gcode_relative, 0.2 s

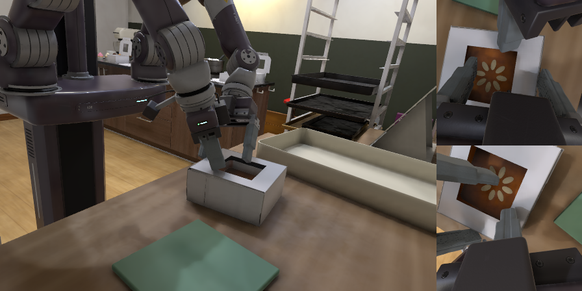R 536 -74 92, 19 34 -92, 66 -74 -14, 0. L 522 -27 91, 25 -57 -78, -97 -13 -21, 90. Base. Camera 826 -515 312, -52 79 -33, 81 58 9

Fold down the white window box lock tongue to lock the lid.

T1 G91 G1 X-0.6 Y0.0 Z-1.4
T2 G91 G1 X1.2 Y-0.5 Z-2.3 A-0.2 B3.0 C0.1 S90.3
